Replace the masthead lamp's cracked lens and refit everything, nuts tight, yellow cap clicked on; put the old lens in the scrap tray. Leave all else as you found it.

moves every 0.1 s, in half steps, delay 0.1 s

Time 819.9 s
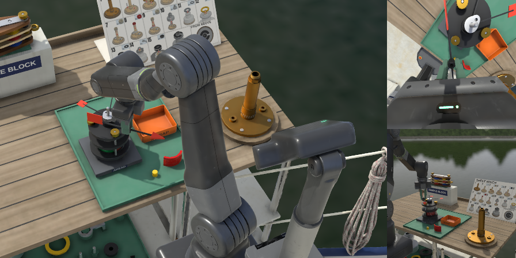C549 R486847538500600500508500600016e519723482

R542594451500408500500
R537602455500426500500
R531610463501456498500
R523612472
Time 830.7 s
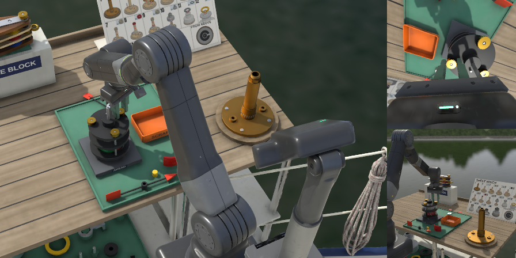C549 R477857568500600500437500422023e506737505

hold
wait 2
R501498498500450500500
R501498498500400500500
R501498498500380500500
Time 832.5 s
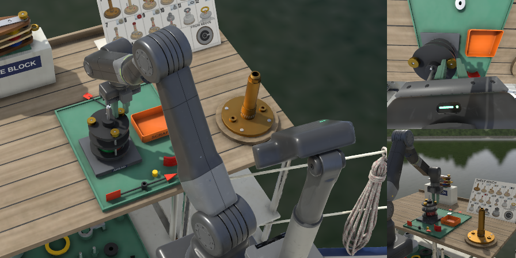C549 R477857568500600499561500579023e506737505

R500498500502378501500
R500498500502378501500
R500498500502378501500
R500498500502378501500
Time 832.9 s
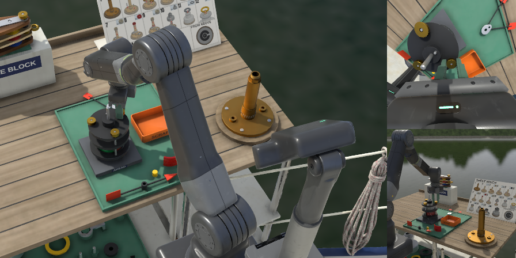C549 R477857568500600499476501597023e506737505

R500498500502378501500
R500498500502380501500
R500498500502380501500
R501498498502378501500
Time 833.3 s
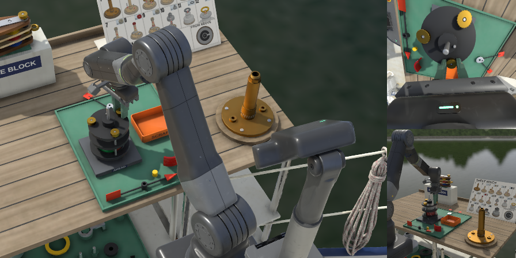C549 R477857568501600500415501552023e506737505

R501498498502378501500
R501498498502378501500
R501498498499386502500
R501498498499428502500
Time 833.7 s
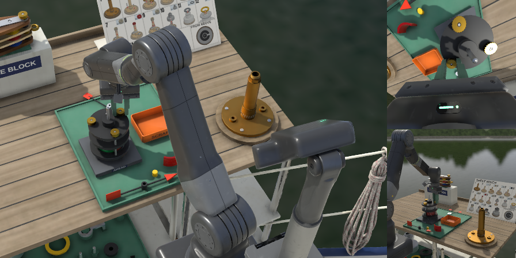C549 R477857568500600500408500461023e506737505

hold
hold
hold
R501498498502500501510
R501498498502500501508
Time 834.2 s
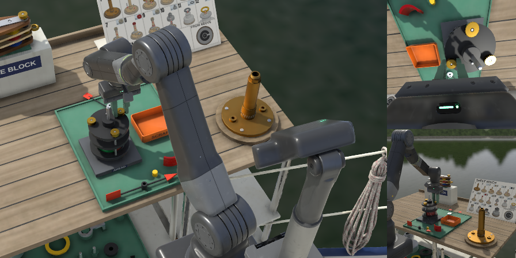C549 R477857568500600500410500457023e506737505

hold
hold
R501498498
hold
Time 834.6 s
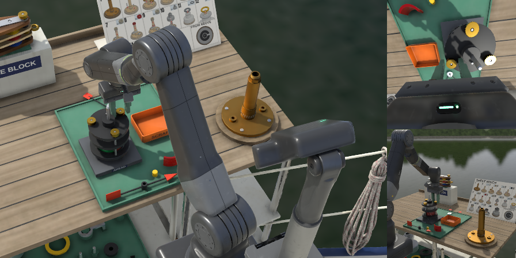C549 R477856568500600500410500457031e506737505

R501498498500526500500
R501498498499574502500
R501498498499608502500
R503498499500620500500
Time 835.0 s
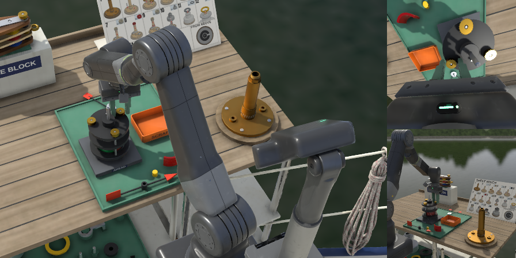C549 R477856568500600500400500491031e507737505

R501498498500622500500
R501500498500622500500
R501500498500620500500
R501498498500620500500
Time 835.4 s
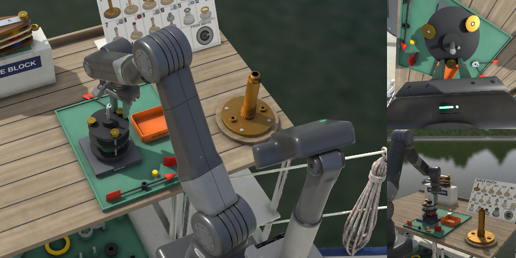C549 R477856568500600500431500572031e506737505

R501498498499622502500
R501498498499622502500
R503498499500622500500
R501498498500622500500
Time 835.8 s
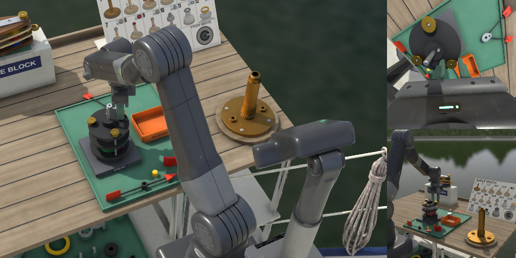C549 R477856568500600500524500597031e506737505

R501500498500620500500
R501500498499620502500
R501498498499622502500
R501498498500622500500
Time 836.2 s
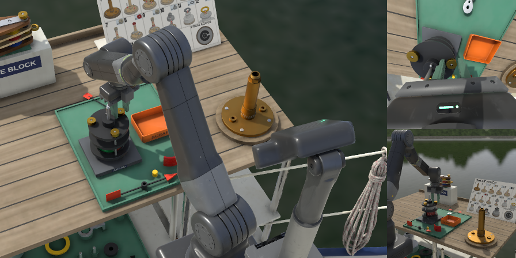C549 R477856568500600500586500552031e506737505

R501498498500620500500
R501498498500620500500
R503498499499622502500
R501500498499622502500
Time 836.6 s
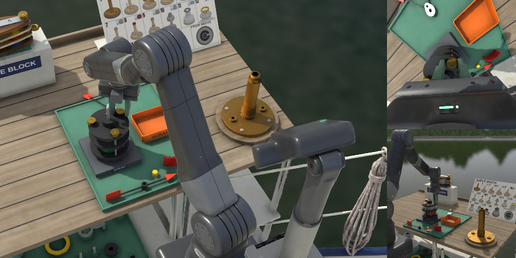C549 R477856568500600500589500455031e506737505

R501500498500622500500
R501498498500622500500
R501498498500620500500
R503498499500620500500
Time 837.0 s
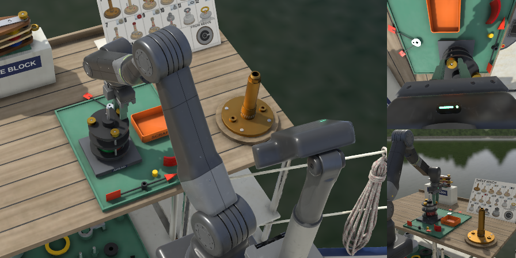C549 R477856568500600500520500402031e506737505

R501498498500622500500
R501498498500622500500
R501498498500594500469
R501500498502546501500
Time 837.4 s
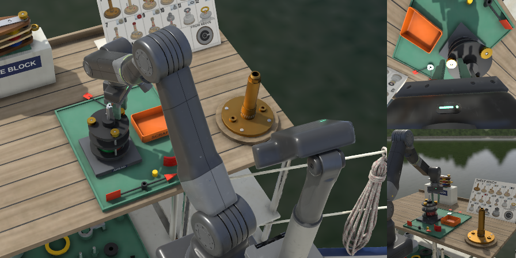C549 R477856568500600500447500415031e506737505

hold
R501498498500502500500
hold
hold
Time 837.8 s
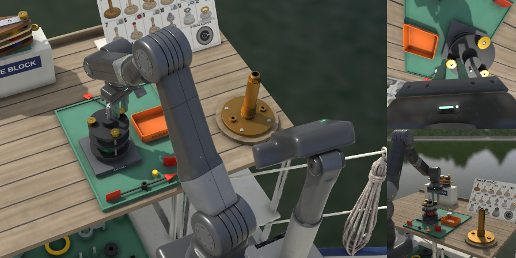C549 R477856568500600500437500422024e506737505

R501498498500472500500
R501498498500424500500
R501498498500392500500
R501498498500380500500
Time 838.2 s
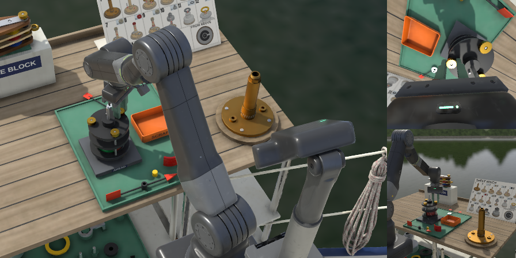C549 R477856568500600500468500405024e506737505

R501498498500378500500
R501498498500378500500
R503498499500380500500
R503498499500380500500
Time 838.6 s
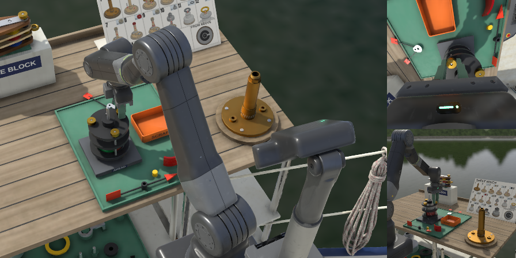C549 R477856568500600500563500423024e506737505

R502498501500378500500
R500498500502378501500
R500498500502378501500
R500498500502378501500
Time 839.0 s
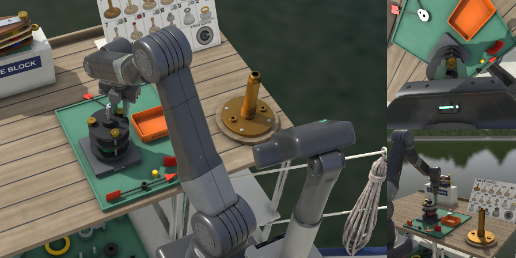C549 R477856568500600499600500502024e506737505

R500498500502378501500
R500498500502380501500
R500498500502380501500
R500498500502378501500
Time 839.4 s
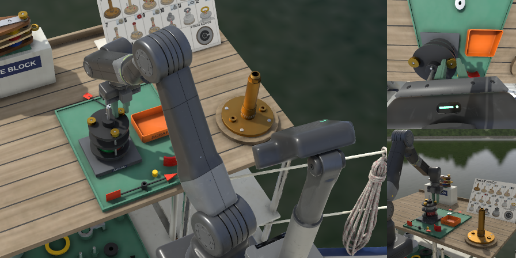C549 R477856568500600500561500579024e506737505

R500498500502378501500
R500498500502378501500
R500498500502378501500
R498498499502378501500
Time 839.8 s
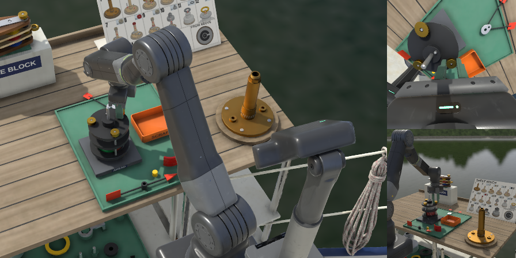C549 R477856568500600500487500599024e506737505

R498498499500380500500
R498498499500380500500
R499498497500378500500
R499498497500378500500
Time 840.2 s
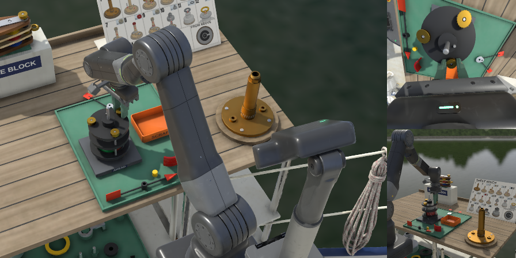C549 R477856568500600500415500552024e506737505

R501498498500378500500
R501498498500378500500
R501498498500406500500
R501498498500454500500
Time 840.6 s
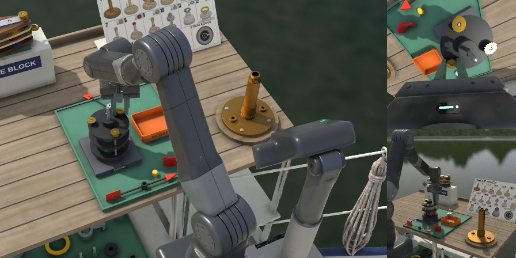C549 R477856568500600500408500462024e506737505

hold
R501498498500498500500
hold
hold
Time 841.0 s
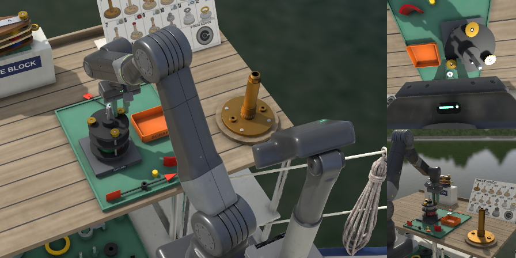C549 R477856568500600500410500456024e506737505

R501498498500500500510
R501498498500500500507
hold
hold
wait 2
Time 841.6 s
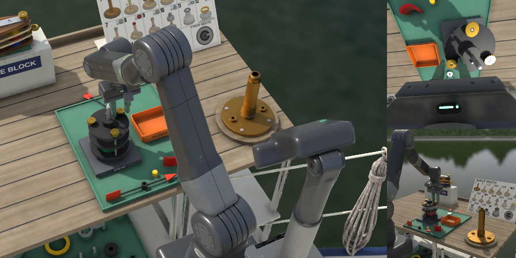C549 R477856568500600500410500456031e506737505

R501498498500528500500
R501498498500576500500
R501498498500608500500
R501498498500618500500
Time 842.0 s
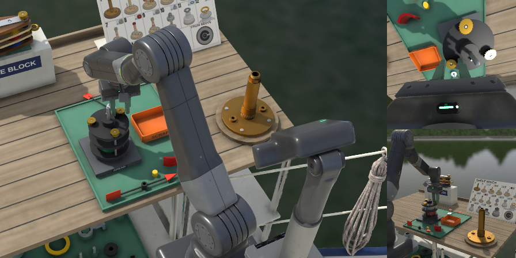C549 R477856568500600500400500491031e506737505

R501500498500622500500
R501500498500622500500
R501498498500622500500
R501498498502622501500
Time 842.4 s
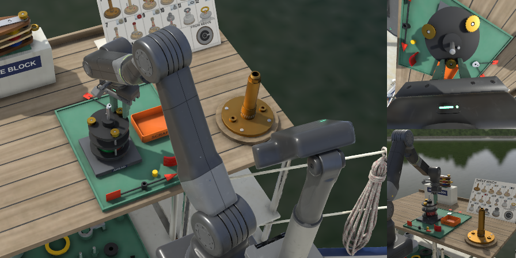C549 R477856568500600500439500579031e506737505

R503498499502620501500
R503498499500620500500
R501498498499622502500
R501500498499622502500
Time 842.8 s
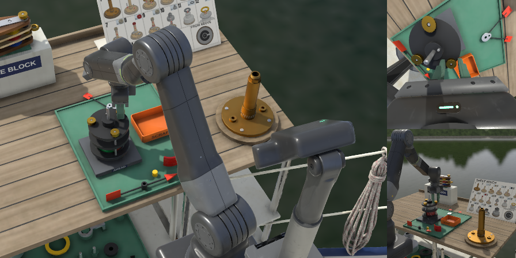C549 R477856568500600500513500599031e507737504

R502500497500622500500
R501498498500620500500
R501498498500620500500
R501498498499622502500
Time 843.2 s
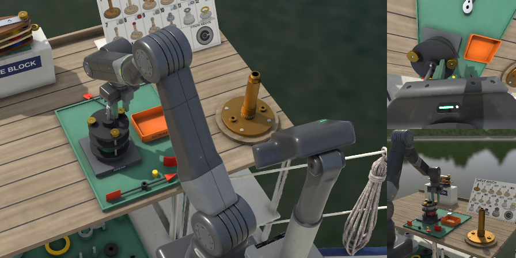C549 R477856568500600500591500542031e506737504

R501500498499622502500
R503498499500622500500
R503498499500620500500
R501498498500620500500
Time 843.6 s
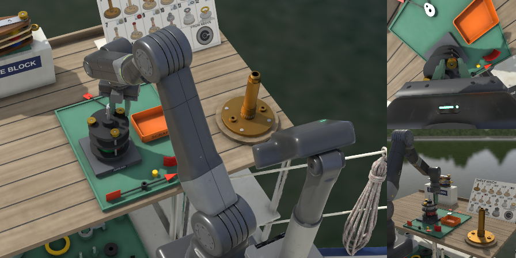C549 R477856568500600500594500465031e506737505

R501498498500622500500
R501498498500622500500
R501500498501622503500
R501500498502620501500
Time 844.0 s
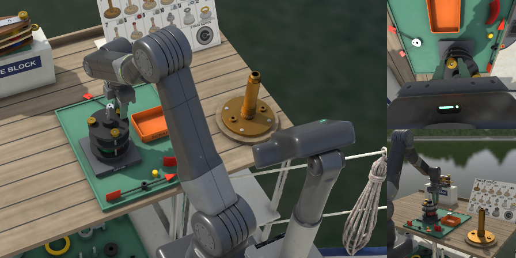C549 R477856568500600500531500405031e507737505

R501498498500620500500
R501498498500622500500
R501498498500596500469
R501498498500546500500
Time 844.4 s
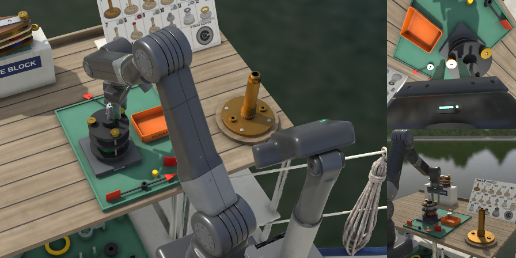C549 R477856568500600500446500416031e506737504

hold
hold
hold
hold
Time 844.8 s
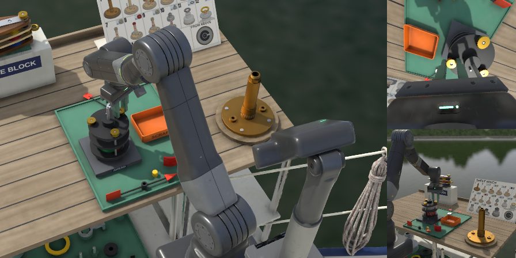C549 R477856568500600500437500422023e506737505

R501500498500474500500
R501500498500426500500
R501500498500392500500
R501500498500380500500
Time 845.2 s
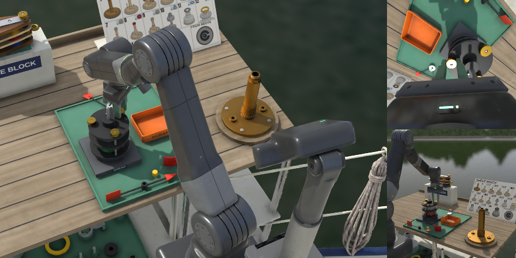C549 R477856568500600500490500400023e506737505

R501500498500378500500
R501500498500378500500
R501500498500380500500
R501500498500380500500
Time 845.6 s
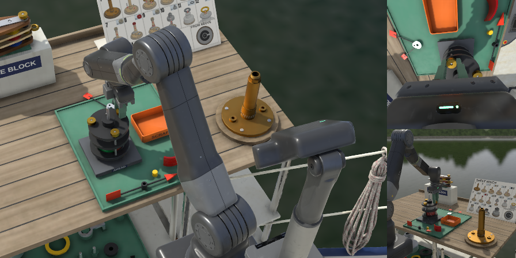C549 R477856568500600500571500430023e506737504

R501500498500378500500
R500500500500378500500
R500500500500378500500
R500500500500378500500
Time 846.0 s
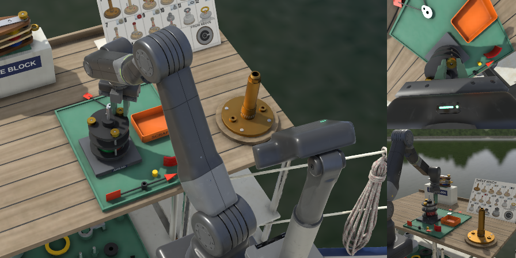C549 R477856568500600500599500513023e507737505

R500500500500380500500
R500500500500380500500
R500500500502378501500
R500500500502378501500
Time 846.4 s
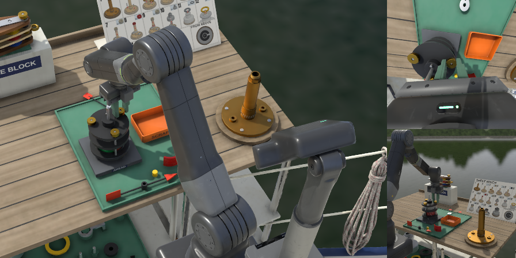C549 R477856568500600500561500579023e507737505

R500500500500378500500
R500500500500378500500
R500500500502378501500
R500500500502380501500
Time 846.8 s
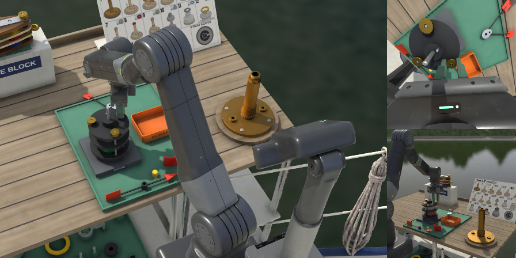C549 R477856568500600500465500594023e507737505

R498500499502380501500
R498498499502378501500
R499500497502378501500
R501500498502378501500
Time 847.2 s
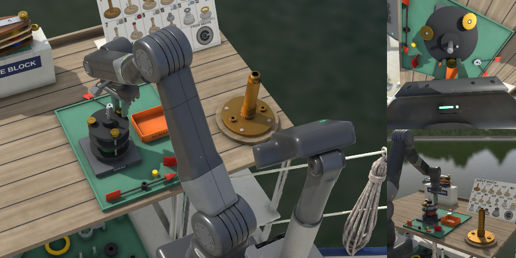C549 R477856568500600500409500542023e507737505

R501500498502378501500
R501500498500378500500
R501500498500406500500
R501500498500454500500
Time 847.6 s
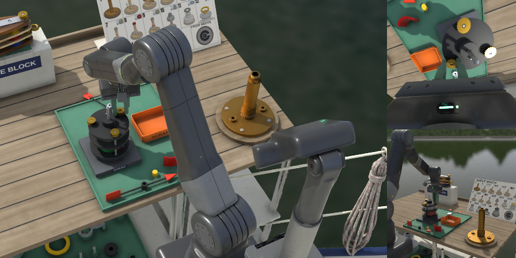C549 R477856568500600500408500462023e506737504

hold
hold
R501500498500500500510
R501500498500500500508
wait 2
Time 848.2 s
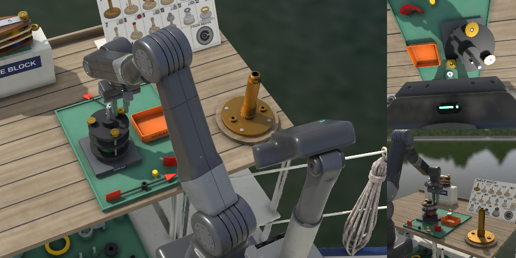C549 R477856568500600500410500457023e506737505

hold
R501498498
R501498498502508501500
R501498498502550501500
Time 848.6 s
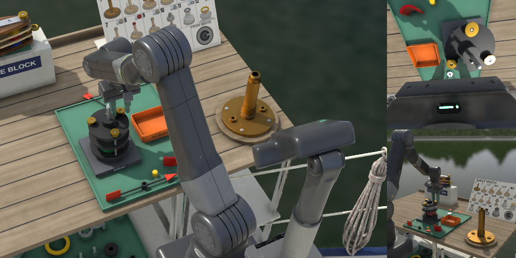C549 R477856568500600500409500459031e506737504

R501498498500594500500
R501498498499616502500
R501498498499620502500
R503498499500622500500
